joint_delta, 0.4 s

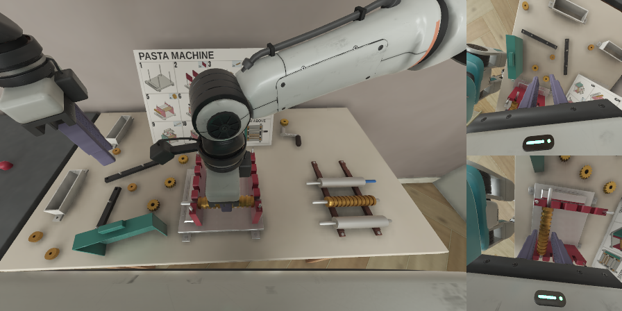R joints 109 9 -102 116 104 -74 11, 300 16 121, 0 0 -100, 100 3 0, 37. L joints 139 60 -123 122 -65 88 -4, 360 271 218, 0 0 -100, 85 53 0, 29. Torso joints 384. Base. Head 0 53. Camera 144 0 495, 60 0 -80, 0 -100 0

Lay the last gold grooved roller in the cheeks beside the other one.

R561620546555576443439511 L502500501499502502500500 T498 B500500500 E500500
